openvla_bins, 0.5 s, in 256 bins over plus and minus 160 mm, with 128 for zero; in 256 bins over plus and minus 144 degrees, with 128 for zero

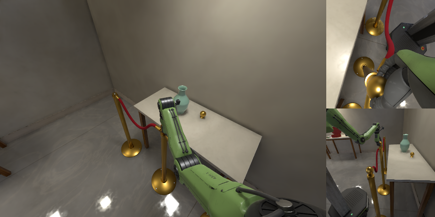R 11 114 771, -29 21 94, 36 93 -10, 44, tips 15 15 125, 23 75 125, 6 75 125, -11 43 56. Base. Camera 1547, 0 -74 -67

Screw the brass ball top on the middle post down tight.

128 128 128 128 123 123 132 126 111 130 129 137 129 128 137 130 128 128 128 128 128 128
